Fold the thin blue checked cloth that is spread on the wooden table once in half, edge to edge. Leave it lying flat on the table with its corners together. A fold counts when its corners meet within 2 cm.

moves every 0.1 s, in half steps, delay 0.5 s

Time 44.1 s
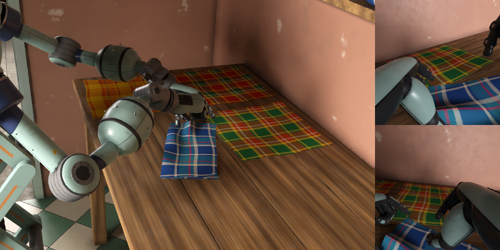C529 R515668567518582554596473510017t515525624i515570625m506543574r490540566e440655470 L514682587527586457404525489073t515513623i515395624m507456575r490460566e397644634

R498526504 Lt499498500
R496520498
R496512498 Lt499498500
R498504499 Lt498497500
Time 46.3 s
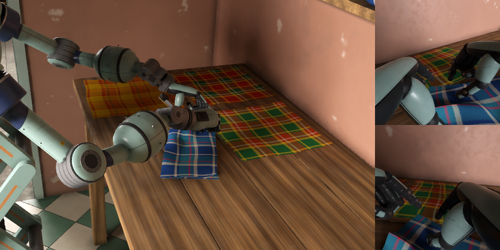C529 R524683578516579559594469516017t516524625i515570625m506543574r490540566e440656479 L513682587528586457404526488068t516509623i515395624m507456575r490460566e397645634

R509500500t497501500
R507500499
R505500498t498502500
R504500500t498502500
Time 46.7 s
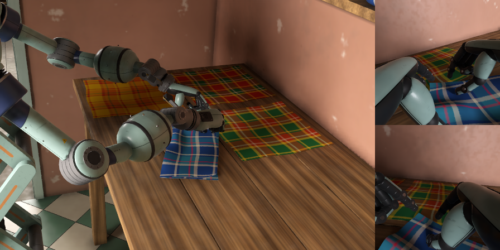C529 R527683578516579559594469516019t515522624i515570625m506543574r490540566e442654480 L513682587528586457404526488068t516508623i515395624m507456575r490460566e397645634

R504500500t498502500
Rt498502500
hold
Rt498502500
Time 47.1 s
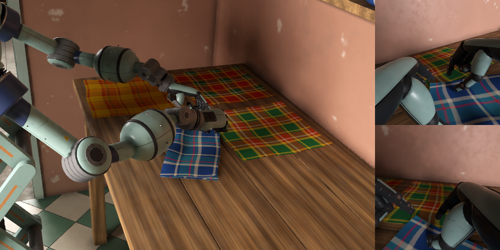C529 R530683578516579559594469516019t515523624i515570625m506543574r490540566e444653481 L513682587528586457404526488067t516508623i515395624m507456575r490460566e397645634

hold
hold
hold
hold
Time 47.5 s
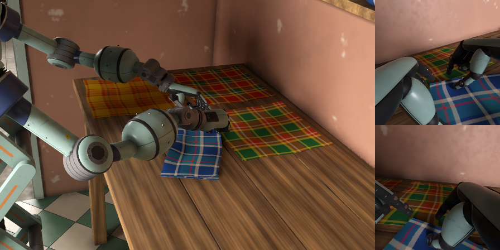C529 R531683578516579559594469516017t515524624i515570625m506543574r490540566e444652482 L513682587528586457404526488067t516507623i515395624m507456575r490460566e397645634

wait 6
L497494497
Rt499501500 L497488497
R497492501 L497482497
R496482498 L496478498t500504500
R493466490500502500500e518482499 L494470504501502498500t501505500
R492454479498504499500t501499500e516482490 L492460507501504498500e515474511
R487444461496506498500 L487452514501506498500
R482438448496508500500 L483446519501506498500
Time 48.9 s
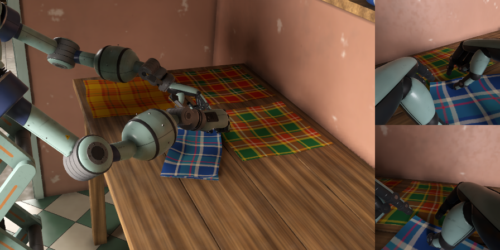C529 R531683578516579559594469516016t515525624i515570625m506543574r490540566e444652482 L514681587528586457404526488067t514507623i515395624m507456575r490460566e397644634

R474440431496508500500 L474446523499506497500
R468442420496508500500 L469444525499508497500
R462452413496508500500 L464450527501508498500
R461460410496508500500e490486430 L461454528501506498500
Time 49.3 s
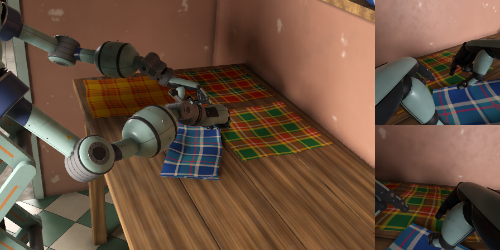C529 R530677576517579558594469515016t514525624i515570625m506543574r490540566e445651478 L513676588529586457404527490071t515512623i515395624m507456575r490460566e397642637

R459466407496508500500 L458462529499506497500
R458470404496508500500 L456466529499506497500
R456478403496506500500 L458474525
R455480401496504500500 L464478521500504500500
